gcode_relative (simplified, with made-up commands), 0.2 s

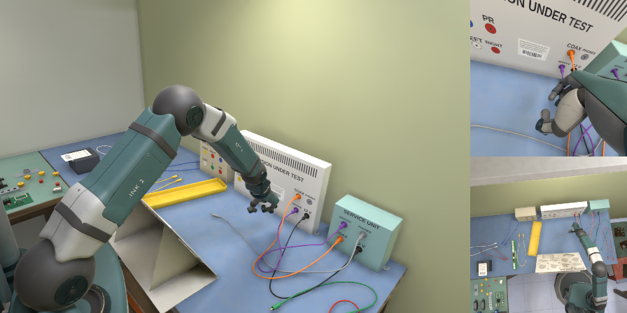R 616 296 97, -17 30 -94, 98 -5 -20, 12, tips 17 28 106, 17 67 108, 6 43 74. Base. Camera 157 -439 720, 39 81 -43, 91 -41 5

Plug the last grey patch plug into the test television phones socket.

G91 G1 X-15.3 Y22.4 Z-8.8 A-2.0 B-2.1 C7.7 S12.4
